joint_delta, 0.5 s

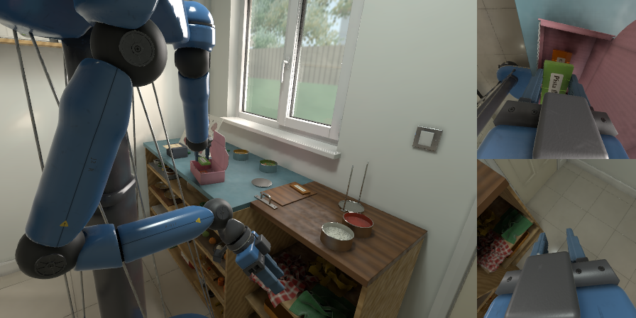R joints -35 -31 124 -34 -62 45, 371 -148 929, 70 -12 -71, -8 -99 9, 39. L joints 98 24 78 0 -102 20, 11 709 925, 0 0 -100, 88 48 0, 51. Torso joints 772. Base. Camera 284 -650 1416, -4 94 -33, 100 6 5

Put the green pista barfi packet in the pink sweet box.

L491503470501526510494 B500500500
